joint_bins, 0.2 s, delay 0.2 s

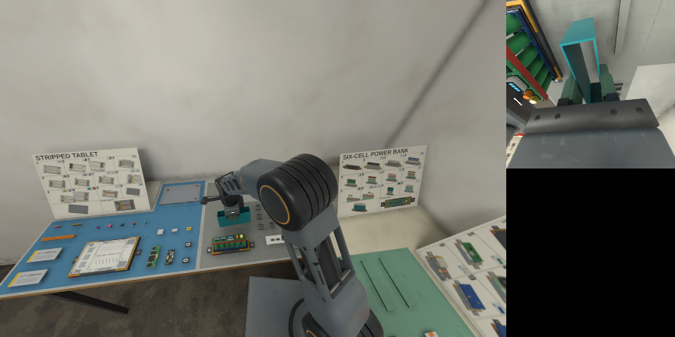R joints -41 29 108 0 43 115, 394 287 909, 0 0 -100, 96 27 0, 29. Torso joints 498. Base. Camera 23 173 1530, 72 6 -69, 8 -100 0

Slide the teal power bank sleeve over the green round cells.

118 106 139 128 139 142 1 128 128 128 128
